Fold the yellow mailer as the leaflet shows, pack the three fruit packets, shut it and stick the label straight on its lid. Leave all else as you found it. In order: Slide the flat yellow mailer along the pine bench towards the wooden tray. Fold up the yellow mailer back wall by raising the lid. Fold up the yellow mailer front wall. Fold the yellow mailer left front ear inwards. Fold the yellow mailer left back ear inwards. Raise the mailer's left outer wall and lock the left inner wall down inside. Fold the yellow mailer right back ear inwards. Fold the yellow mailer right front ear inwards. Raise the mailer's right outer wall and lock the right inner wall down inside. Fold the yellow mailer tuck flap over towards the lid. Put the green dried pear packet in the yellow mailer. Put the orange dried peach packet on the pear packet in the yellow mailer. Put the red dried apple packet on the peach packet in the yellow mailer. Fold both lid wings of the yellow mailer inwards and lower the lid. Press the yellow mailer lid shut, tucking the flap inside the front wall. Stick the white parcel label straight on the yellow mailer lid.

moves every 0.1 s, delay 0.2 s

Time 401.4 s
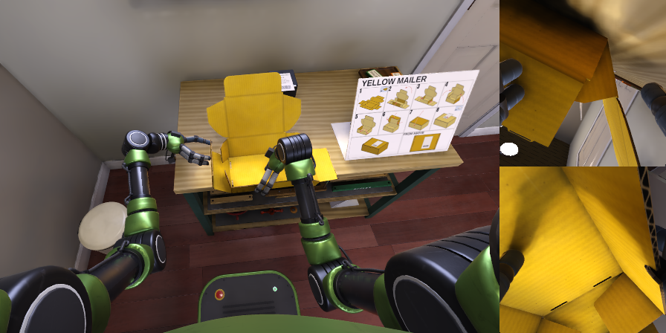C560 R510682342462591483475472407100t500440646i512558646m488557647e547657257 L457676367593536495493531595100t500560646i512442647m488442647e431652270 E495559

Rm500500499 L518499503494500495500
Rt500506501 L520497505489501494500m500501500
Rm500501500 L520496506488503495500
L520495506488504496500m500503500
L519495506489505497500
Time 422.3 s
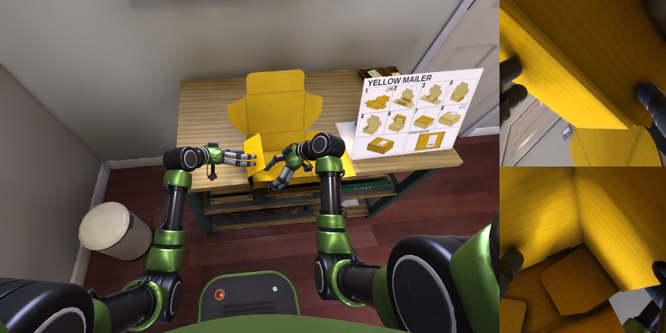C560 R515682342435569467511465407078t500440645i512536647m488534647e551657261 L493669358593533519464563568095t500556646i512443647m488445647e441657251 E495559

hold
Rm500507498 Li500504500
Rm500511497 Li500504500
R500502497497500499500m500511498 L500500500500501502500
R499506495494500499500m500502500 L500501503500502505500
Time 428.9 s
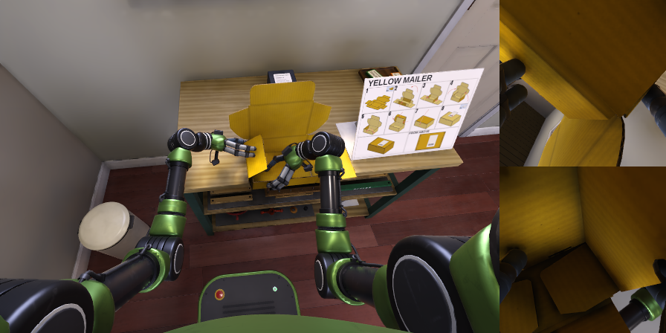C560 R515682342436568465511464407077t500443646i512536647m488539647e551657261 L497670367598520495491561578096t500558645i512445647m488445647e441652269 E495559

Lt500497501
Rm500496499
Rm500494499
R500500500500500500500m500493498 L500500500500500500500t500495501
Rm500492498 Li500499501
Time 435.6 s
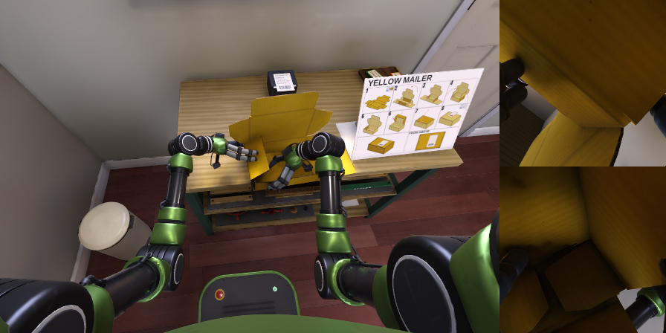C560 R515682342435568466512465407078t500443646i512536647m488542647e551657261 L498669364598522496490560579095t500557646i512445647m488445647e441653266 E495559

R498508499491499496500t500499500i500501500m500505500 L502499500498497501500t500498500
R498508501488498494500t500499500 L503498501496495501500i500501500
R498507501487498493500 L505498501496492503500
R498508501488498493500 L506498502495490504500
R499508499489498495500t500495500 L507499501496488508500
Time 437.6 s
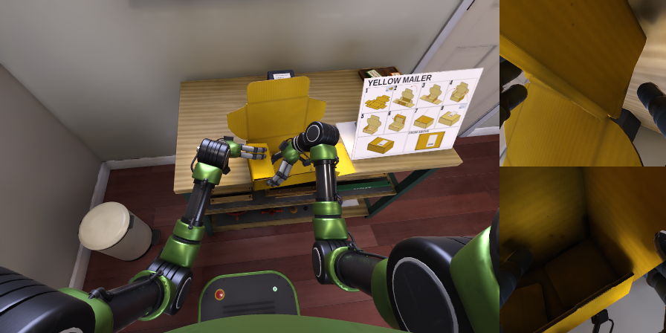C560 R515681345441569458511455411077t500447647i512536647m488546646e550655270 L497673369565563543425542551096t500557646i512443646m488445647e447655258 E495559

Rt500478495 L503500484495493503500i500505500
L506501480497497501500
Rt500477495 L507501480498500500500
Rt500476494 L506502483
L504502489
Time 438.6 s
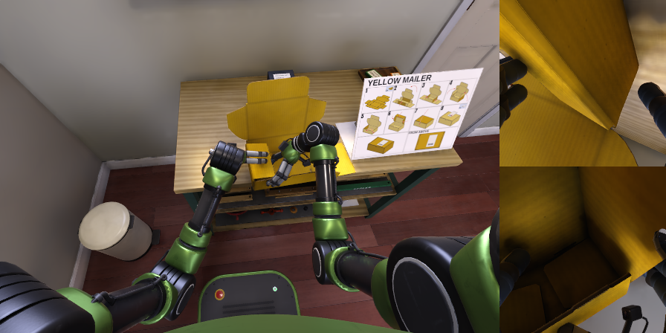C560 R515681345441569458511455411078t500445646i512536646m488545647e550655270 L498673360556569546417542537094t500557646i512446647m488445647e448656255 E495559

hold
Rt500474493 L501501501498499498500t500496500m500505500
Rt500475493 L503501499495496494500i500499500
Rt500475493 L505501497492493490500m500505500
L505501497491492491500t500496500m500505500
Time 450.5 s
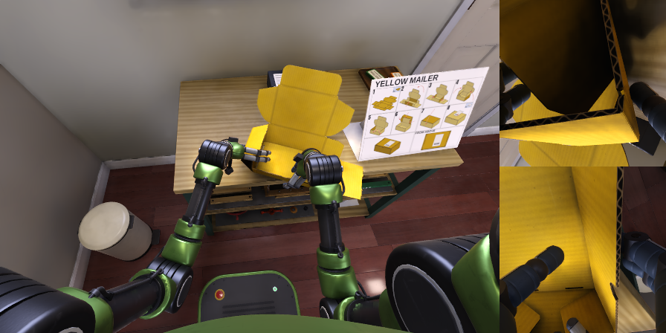C560 R535678342476595518467509406040t500476646i512523647m488542647e551657236 L503676367575557533438544565086t500549645i512443647m488447647e446655257 E495559

Rt500523489i500480493m500478496
Rt500529485i500475490m500474494
R500499499t500518490i500482492m500482495 Lt500499500
Rt500482509i500511505m500501504
Rt500476511i500512504m500504505
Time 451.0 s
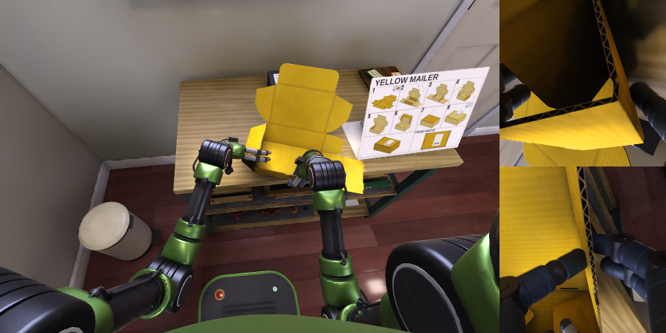C560 R536678342477595520471513405000t500499635i512511643m488516642e551657234 L503676367575557533438544565087t500549645i512443647m488447647e446655257 E495559

Rt500473510i500513504m500504504
R499500499t500491503i500505501m500500501
R498500499t500501500i500499500 Lt500505501
Rt500505499 Lt500506500i500504499m500499499
Rt500504499 Li500504500m500499500
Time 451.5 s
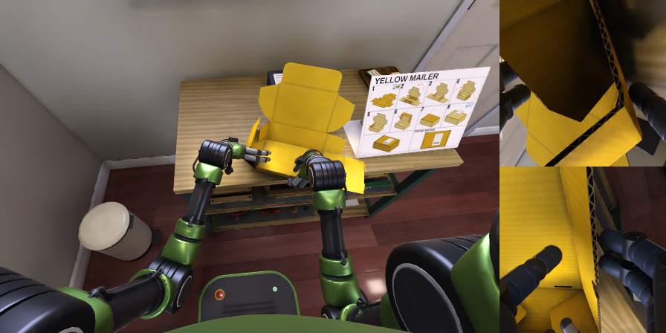C560 R536677342477595520471513405029t500475647i512522647m488520647e551657234 L503676367575557533438544565087t500549646i512443647m488448647e446655257 E495559

Li500503500
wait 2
Rt500506500i500494500m500495500
hold
Rt500505500i500494500m500495500
Rt500506500i500494500m500495500
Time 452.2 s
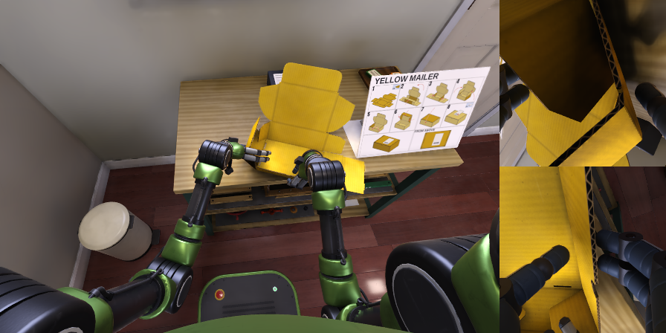C560 R535677342477595520471513405017t500483646i512516647m488517647e551657234 L503676367575557533438544565090t500554645i512447647m488446647e446655257 E495559

Rt500506500i500494500m500495500
Rt500506500i500494500m500495500
Rt500506500i500494500m500494500
Rt500505500i500494500m500494500
Rt500501499i500498499m500499499
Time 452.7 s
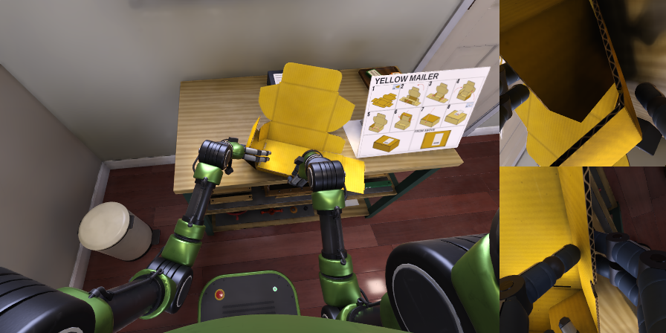C560 R535677342477595520471513405002t500491646i512508647m488511647e551657234 L503676367575557533438544565090t500554645i512447647m488446647e446655257 E495559

Rt500512494i500490495m500491496
R500500500t500524485i500481489m500482490
Rt500532478i500474485m500474486
Rt500530479m500475486
Rt500529480
hold
Rt500528481
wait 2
L498499498t500502500i500498500m500498500
R499499499 L495498497
R497499498 L489496494t500502500
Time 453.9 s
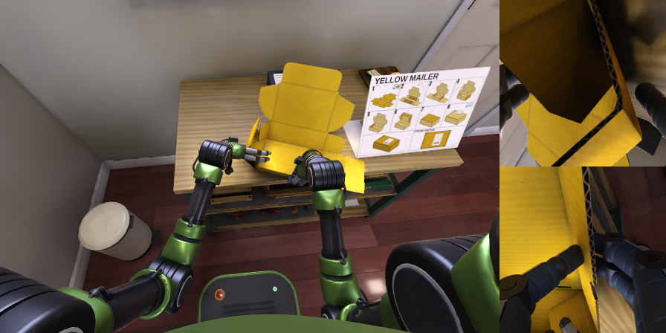C560 R535678342477595520471513405000t500494644i512506646m488509646e551657234 L503676367575557533438544565091t500554645i512447647m488446647e446655257 E495559

R495499498 L482494491
R492500497 L472492488
R488500497500499500500 L464492486500499500500
R483500496 L454492485500498500500
R478499495500498500500 L447492484
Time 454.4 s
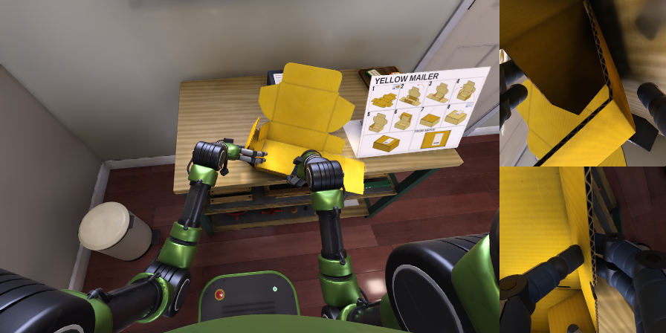C560 R534678342477595520471513405000t500494644i512506646m488508646e552657234 L497674364575557533438544565094t500556645i512445647m488445647e444656252 E495559

R474499494500497500500 L442493484498497498500
R472499493500496500500 L439493483497496496500
R470499493500494500500t500528482i500474485m500475486 L438494483494495491500
R469499493500493500500 L438494483492495488500
R468499493500492501500 L438494483489494484500
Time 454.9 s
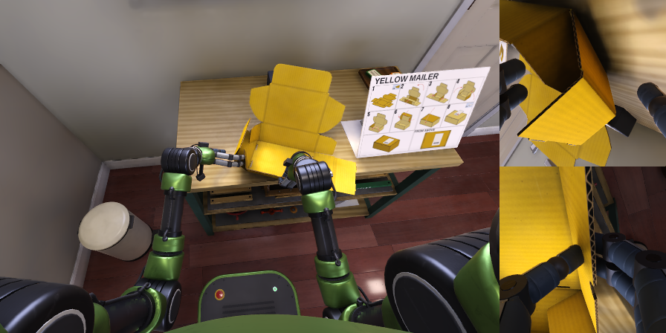C560 R523678340477595519476513404000t500494644i512506646m488508646e553657235 L472671358575555535437548560094t500556645i512445647m488445647e440658245 E495559

R468500493500492501500 L439494483488494483500
R469500493500492501500 L443495484487493480500
R470500493500492500500 L447495486487493479500
R471499494500492500500 L453496489487494476500
R472499494500492500500 L457497491486494474500
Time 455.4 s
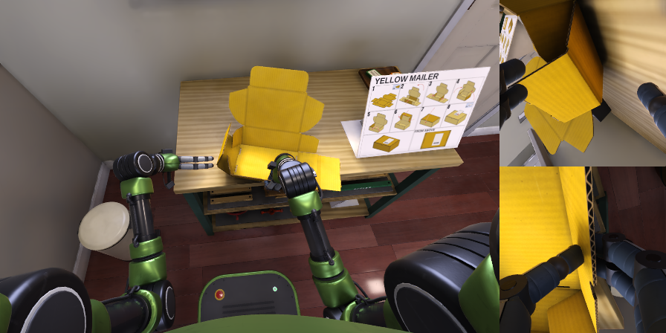C560 R512678338475595516485513402000t500494644i512506646m488508646e554657237 L451669352583543534445569547094t500556645i512445647m488445647e437657246 E495559

R472499495500492501500 L460499492486494472500
R473500495500491501500 L462499492486494472500
R473500495500491501500 L463499492486494472500
R474499495500491500500 L464499493487494472500
R474499495500492500500 L467499495487494472500
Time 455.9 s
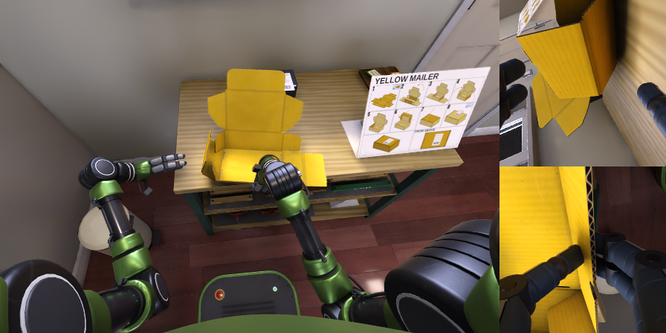C560 R501678336473595513496513401000t500494644i512506646m488508646e554658240 L434668349592517536472592528094t500556645i512445647m488445647e431656251 E495559

R475499495500493500500 L472500498487495471500
R478499495500494500500i500473484 L480502502488495472500
R481499496500495500500 L488503505489496473500
R485500497500496501500 L494503506492497478500
R489500498500497501500 L498502505494498484500
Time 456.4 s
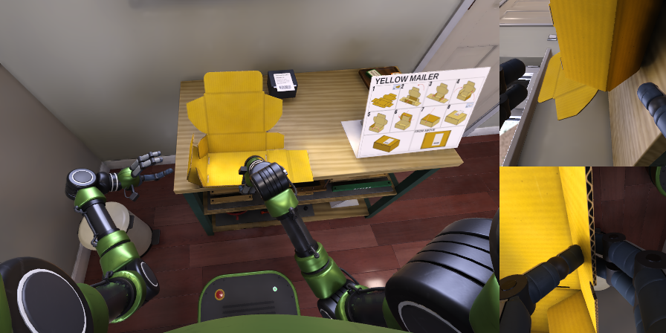C560 R491677334472595511506513401000t500494644i512506646m488508646e552658244 L422668348590488543509599509094t500556645i512445647m488445647e425655256 E495559

L499501503497499491500
hold
hold
hold
hold
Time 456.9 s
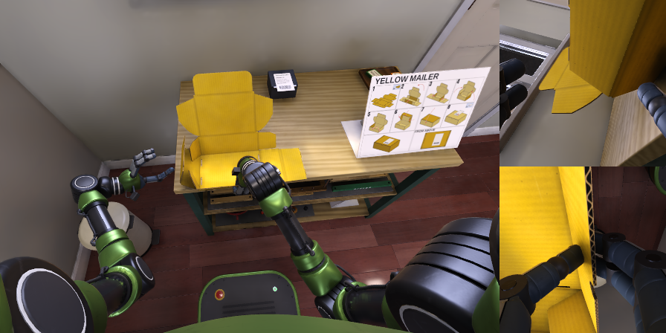C560 R487678333471595510510513401000t500494644i512506646m488508646e551658245 L421668350585475546527596503094t500556645i512445647m488445647e423654258 E495559

hold
hold
R501499499t500527483m500474485 L502499499
R502499499
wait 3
Rt500521488i500479488m500480489
Rt500507497i500492497m500493497
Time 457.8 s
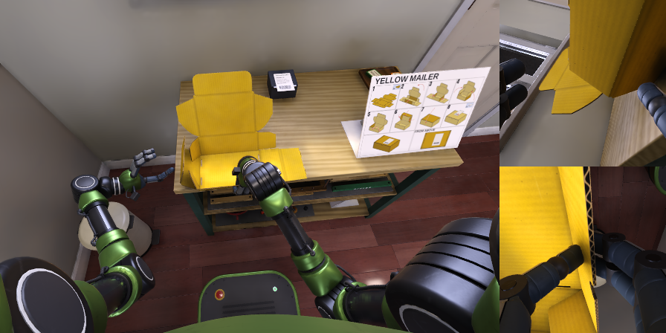C560 R487677333471595510510513401000t500492645i512507647m488509646e551658245 L421668350585475546527596503094t500556645i512445647m488445647e423654258 E495559

Rt500499500i500501500m500501500
Rt500498500i500502500m500502500
Rt500498500i500503500m500503500
Rt500497500i500504500m500504500
Rt500487500i500513500m500512500
Rt500479501i500520500m500519500
Rt500474501i500526500m500525500
Rt500477500i500524500m500522500
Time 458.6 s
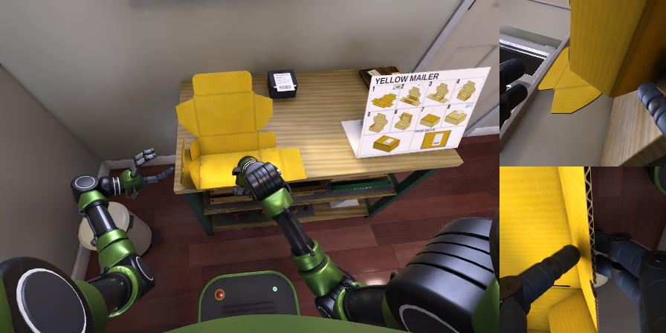C560 R487677333471595509510513401016t500483645i512516647m488518646e551658245 L421668350585475546527596503094t500556645i512445647m488445647e423654258 E495559

hold
hold
Rt500497500
hold
hold
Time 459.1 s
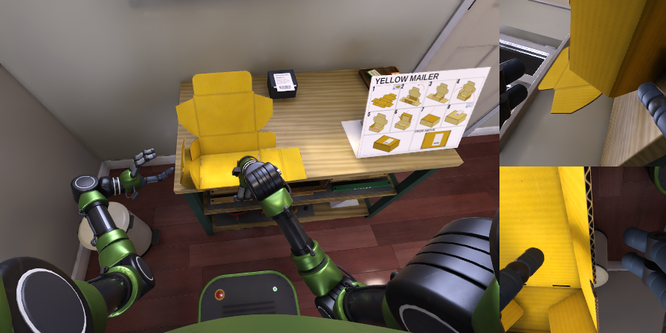C560 R487677333471595509510513401069t500457645i512543647m488542647e551658245 L421668350585475546527596503094t500556645i512445647m488445647e423654258 E495559

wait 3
R500500499
R497501501498500499500
R493502503495500499500
R486504507489500498500
R479506510484500498500
R475507513481500497500
R472508513480501497500
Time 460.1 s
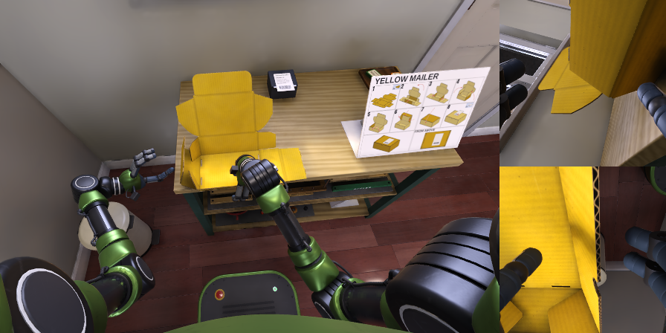C560 R484679335472596503510506401070t500456645i512543647m488543647e546658252 L421668350585475546527596503094t500556645i512445647m488445647e423654258 E495559

R474509510484501498500 L503499499
R477511507489501499500 L506499499
R483512503494500501500 L511499498
R489513501 L516499498
R495512501497500503500 L521500498
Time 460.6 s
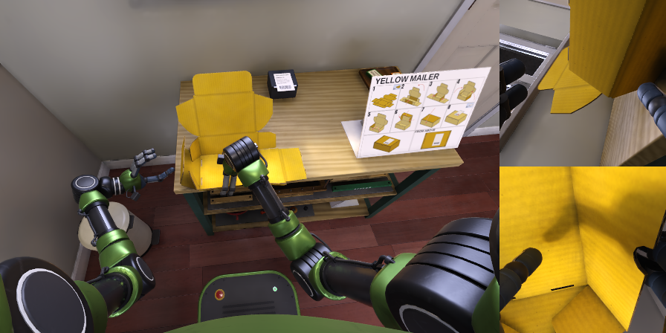C560 R474683338475595481509483402070t500456645i512543647m488543647e537655265 L422669350585475546527596503094t500556645i512445647m488445647e424654257 E495559

R498510501495502504500 L523499498
R501509502490503508500 L524498498500501501500
R502508502485504511500t500497501 L523496499499501504500
R503507503479505514500 L521492501499500507500
R503506502476505515500t500494502 L521489503499500510500
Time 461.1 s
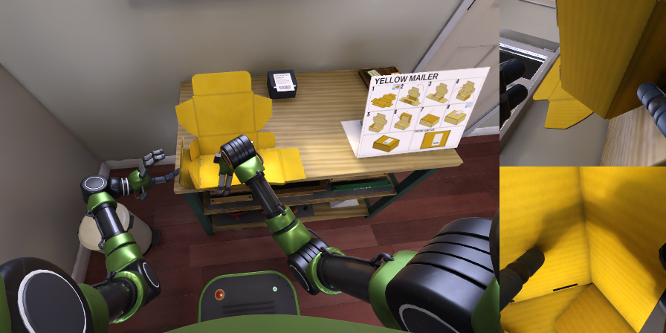C560 R471685341469592477508478403067t500459644i512543647m488543647e536654268 L430668350585475546527596503094t500556645i512445647m488445647e428656254 E495559

R503505502473506515500t500493502 L520487505499500512500
R502505501473507513500t500491502 L520487508499500513500
R502506501474506511500t500489502 L518489510499500513500
R502506500478505508500t500487501 L518490513499500513500
R501507498483504506500t500485501 L516493513499500511500
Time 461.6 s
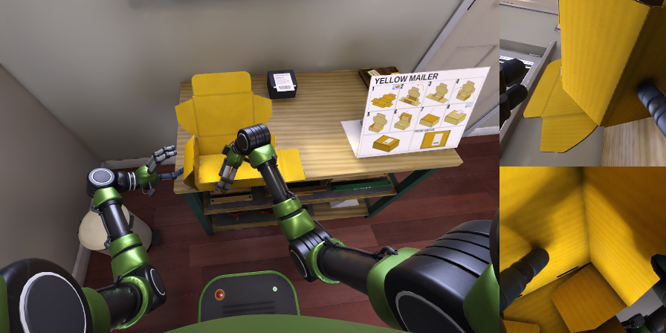C560 R471682343447572455507451413063t500463645i512543647m488544647e537652276 L439664352588491546510599501095t500557645i512445647m488445647e431656252 E495559

R501507497t500483501m500499500 L515495514499500510500
Rt500482501 L512498511500500507500
Rt500480501m500498500 L509499508500500505500
Rt500479500 L506500505500500503500t500499501
Rt500478500
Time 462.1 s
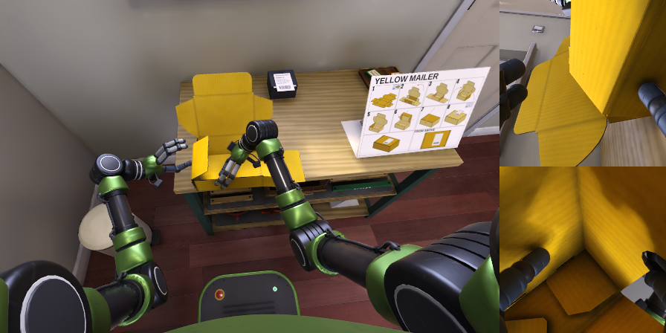C560 R472682343441563449508442419064t500463645i512543647m488544647e537651279 L444663356589503546497600500095t500557645i512445647m488445647e432656254 E495559

Rt500477500
Rt500476500
Rt500475499
Rt500474499
Rt500474498 L502501500502500500500t500498500
